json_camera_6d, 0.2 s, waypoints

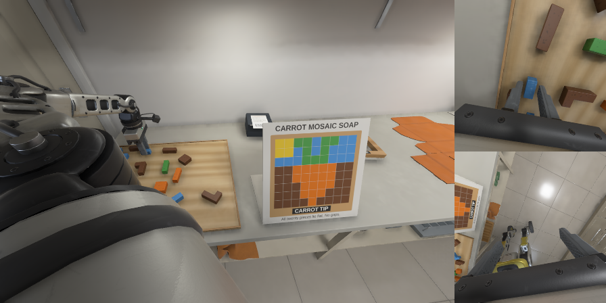R 414 117 25, 0 74 67, 66 50 -56, 110. L -353 -9 703, 1 74 67, 14 67 -73, 30. Base. Head 49 42. Camera 496, 0 -74 -67
{"right": {"position": [0.414, 0.117, 0.025], "rotation": [0.752, -0.442, 0.489, 0.659, 0.504, -0.558], "gripper": 0.110}, "left": {"position": [-0.353, -0.009, 0.703], "rotation": [0.991, -0.100, 0.092, 0.136, 0.667, -0.733], "gripper": 0.030}, "base": [0.000, 0.000, 0.000], "head": [0.850, 0.734]}

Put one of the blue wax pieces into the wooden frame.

{"right": {"position": [0.414, 0.116, 0.026], "rotation": [0.752, -0.442, 0.489, 0.659, 0.504, -0.558], "gripper": 0.110}, "left": {"position": [-0.353, -0.009, 0.703], "rotation": [0.991, -0.100, 0.092, 0.136, 0.667, -0.733], "gripper": 0.000}, "base": [0.000, 0.000, 0.000], "head": [0.849, 0.734]}
